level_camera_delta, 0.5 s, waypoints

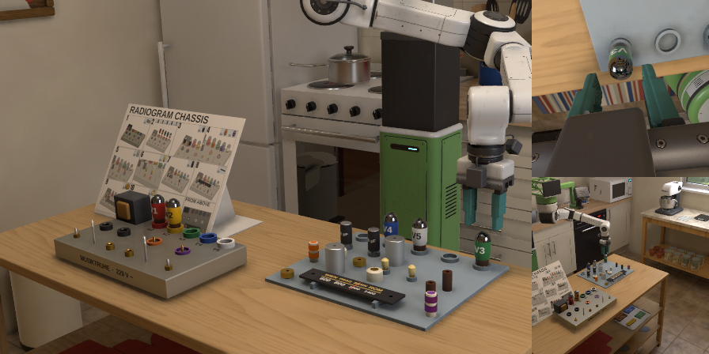R 395 502 1381, 0 100 0, -75 0 66, 46. Base. Camera 608, -1 27 96, 100 5 0

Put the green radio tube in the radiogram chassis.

R499544500500500500478 B500500500
